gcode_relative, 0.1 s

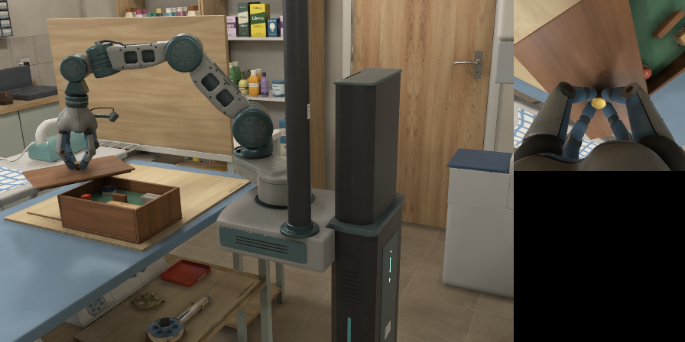R 611 176 155, 10 7 -99, 11 99 8, 20, tips 0 -20 157, 18 0 157, 0 19 157, -21 0 157. Base. Camera -558 1188 584, 48 -82 -31, -87 -49 -4

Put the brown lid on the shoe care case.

G91 G1 X-10.0 Y1.5 Z0.2 A0.1 B-0.1 C-4.2 S5.0
